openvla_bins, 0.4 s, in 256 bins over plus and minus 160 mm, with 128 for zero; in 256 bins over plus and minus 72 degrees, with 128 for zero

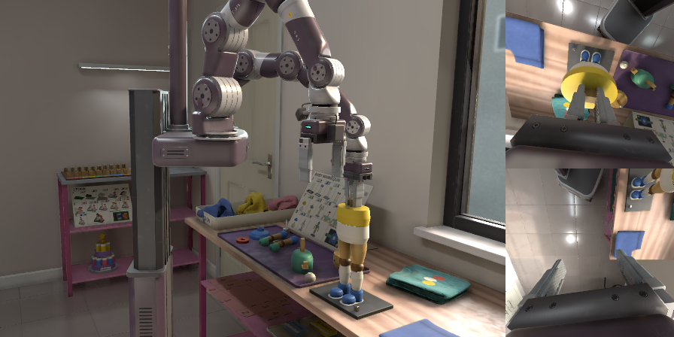R 156 13 1024, -1 99 15, 78 -8 62, 94. L 298 99 1347, -1 99 15, -51 -13 85, 21. Base. Camera 606, 1 -99 -15

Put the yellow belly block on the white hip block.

128 128 128 128 128 128 255 129 128 128 128 128 128 86 128 128 128
